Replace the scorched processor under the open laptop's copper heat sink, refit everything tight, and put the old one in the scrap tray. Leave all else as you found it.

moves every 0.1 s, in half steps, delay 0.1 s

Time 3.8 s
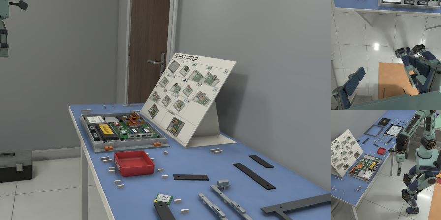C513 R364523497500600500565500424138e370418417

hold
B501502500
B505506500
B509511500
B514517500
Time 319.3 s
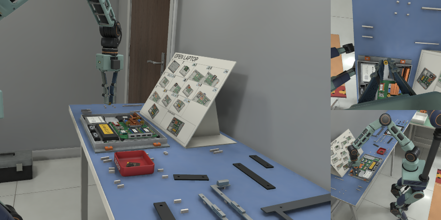C513 R449565544500600501563499578015e426445475

R563502417498434500500
R557502422498438500500
R553502429498442500500
R538500448498458500500
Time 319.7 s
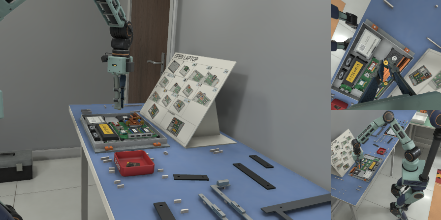C513 R462565527500600500521500598015e430447461

R525500467500472500500
R512500485500486500500e507508481
R506500493
R502500499498498500500
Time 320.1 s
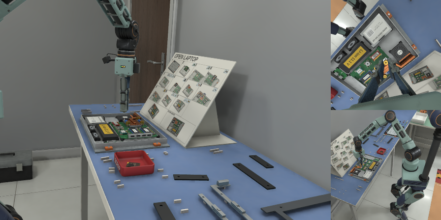C513 R465565523500600500508500600015e432448456

R500500500
hold
hold
hold
R500520500
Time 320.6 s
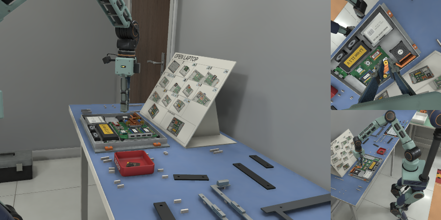C513 R465565522500600500507500600015e432448456

R500538500500504500500
R500536500500524500500
R500518500500546498500
R500508500500556498500
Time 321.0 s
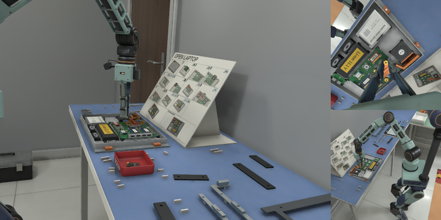C513 R465571523500600500524500597015e433450459

R500508500500554500500
R500506500500534500500
hold
hold
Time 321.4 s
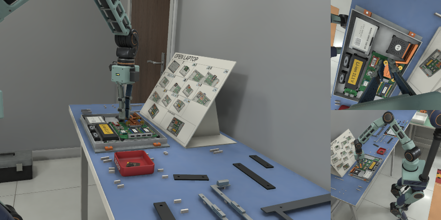C513 R465572523500600500549500587015e432449462

R500502498500546500500
R500502500500594500500e486486521
R500502500500612500500
R500502500502614500500
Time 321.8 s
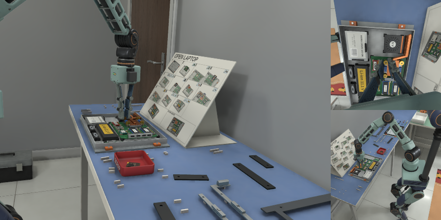C513 R465572523500600500587500549015e429446465

R500502500500614500500
R500502500500612500500
R500500500500610500500
R500500500500612500500
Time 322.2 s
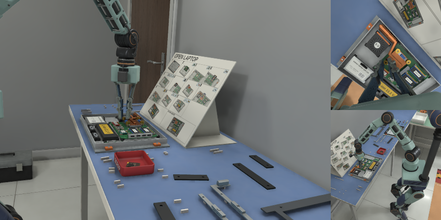C513 R465572522500600500594500466015e424442473

R500500500500612500500
R498500500500612500500
R498500500500614500500
R500500500502614500500e483496527
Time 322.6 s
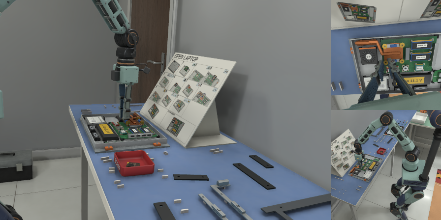C513 R465572522500600500538500407015e419440481

R500500502502614500500
R500500502502614500500
R500500502502612500500
R500500502502610500500
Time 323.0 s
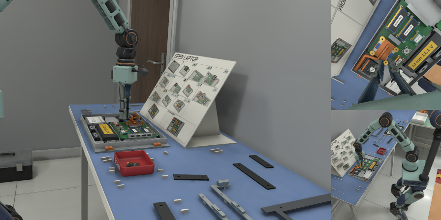C513 R465572522500600500455500411015e415439487

R500500502502612500500
R500500502500612500500
R500500502500612500500e482502529
R500500502500610500500
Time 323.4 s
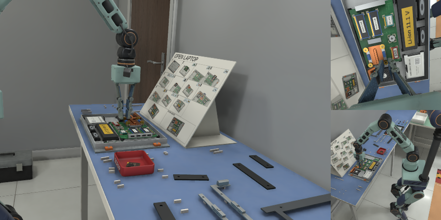C513 R465573522500600500403500475015e411440494

R500500502500614500500
R500500502500614500500
R500500502502614500500
R500500502502608500500
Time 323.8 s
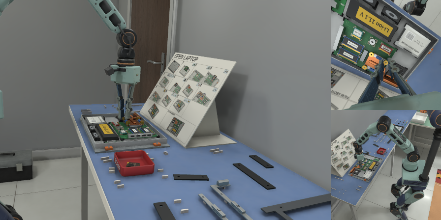C513 R465573522500600500417500556015e406441501

R500500502500578500500
R501500502500548502510
R501500502500522502506
R500500502500506500500
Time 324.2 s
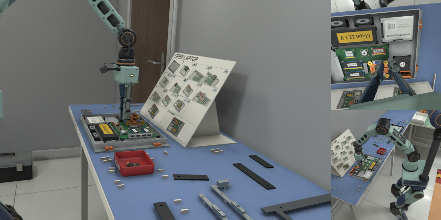C513 R466572523500600500447500585024e404442505

hold
hold
hold
hold
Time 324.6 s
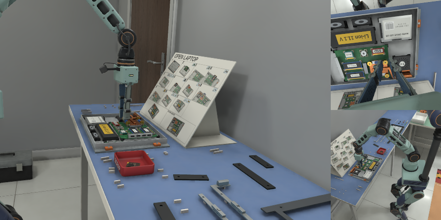C513 R465572523500600500447500585021e404442505

hold
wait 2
R500500500500452500500
R500498500500402500500e521488466
R500498498500384500500
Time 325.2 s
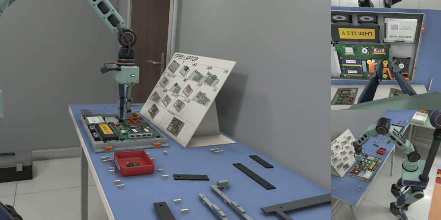C513 R465572523500600500421500561021e406441501

R500498500500384500500
R500500500500382498500
R500500500500382498500
R500500500500384500500
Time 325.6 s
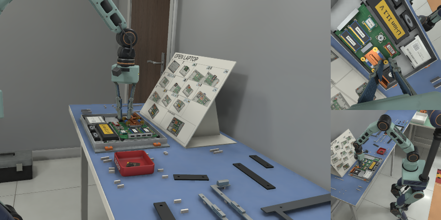C513 R465572522500600500402500479021e410439494

R500500500500382500500
R500500500500382500500e524500461
R500500500500386500500
R502500500500384500500
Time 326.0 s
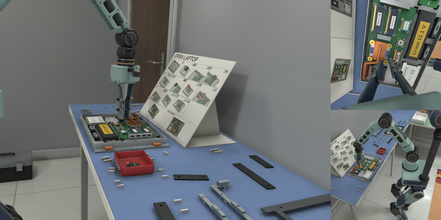C513 R465572523500600500454500411021e415439487

R500500500498384500500
R498500500498382500500
R498500500500382500500
R500500498500382500500e527508459
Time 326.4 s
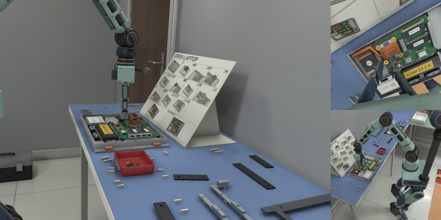C513 R465572523500600500529500404021e418440482

R500500498500384500500
R500502500500386500500
R500502500500382500500
R500500500500384500500
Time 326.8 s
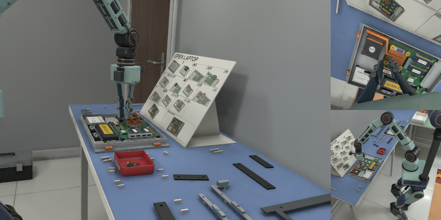C513 R465572522500600500596500472021e425442472

R500500500500386500500
R500500500500384500500
R500502500500382500500e526522463
R500500498500384500500
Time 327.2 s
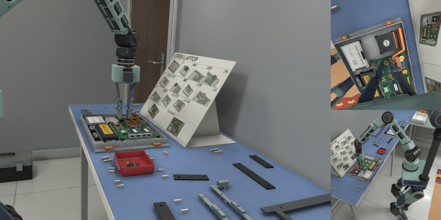C513 R465572523500600500583500555021e429446465

R500500500500382500500
R500500500500382500500
R500502500500382500500e523528467
R500502500500384500500
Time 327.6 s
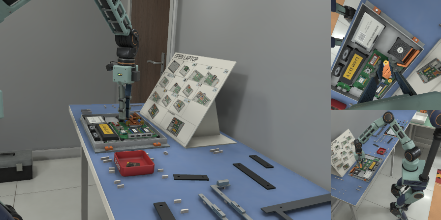C513 R465572523500600500522500598021e433450460

R500500500500388498500
R500500500500418498500
R498500500500450500479e510516486
R500500500500476500500
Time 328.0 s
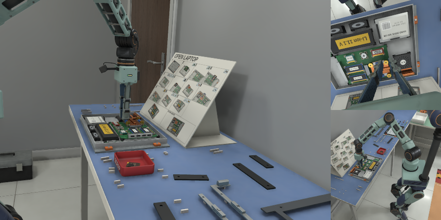C513 R465572523500600500450500587019e437456453

hold
hold
hold
hold
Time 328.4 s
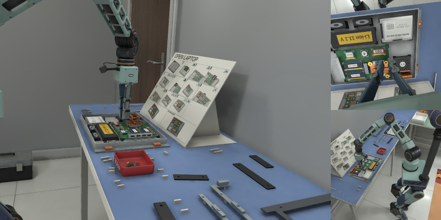C513 R465572522500600500447500585015e437456453

hold
hold
R500500500500548500500
R500500500500596500500
R500500500500614500500
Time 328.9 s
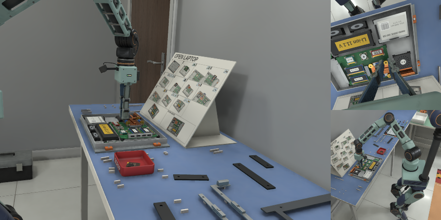C513 R465572523500600500480500598015e436453456

R500500500500614500500e482476529
R500500500500616500500
R500500500500614500500
R500500500500616500500
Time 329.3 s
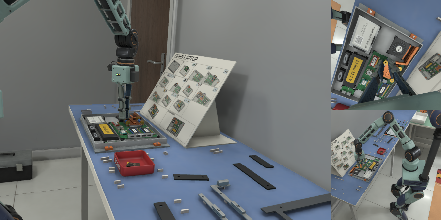C513 R465572523500600500561500579015e431448462

R500500500500614500500
R500500500500614500500
R500500500500616500500
R500500500500614500500
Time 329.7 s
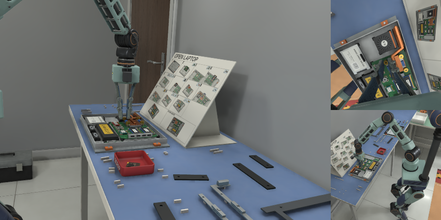C513 R465572523500600500600500505015e426444470

R500500500500614500500e480488528
R500500500500612500500
R500500500500614500500
R500500500502614500500
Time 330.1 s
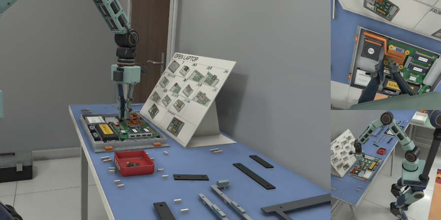C513 R466572523500600500569500427015e422441477

R500500500502612500500
R500500500500612502500
R498500500500616502500
R498500500500616500500
